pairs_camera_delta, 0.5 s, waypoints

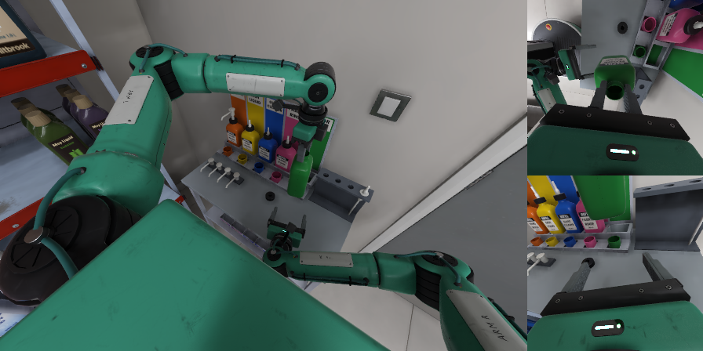R 99 148 694, 30 -50 81, 95 23 -20, 100. L 122 -66 559, 1 65 76, 54 -64 54, 31. Base. Camera 736, 0 -65 -76

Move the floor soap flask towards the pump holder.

R: position x=+0 y=+0 z=+0 | L: position x=+2 y=+72 z=+84 rotation rx=-0.2 ry=-0.2 rz=-0.1 grip=-5 | base forward=+0 left=+0 turn_left=+0.0
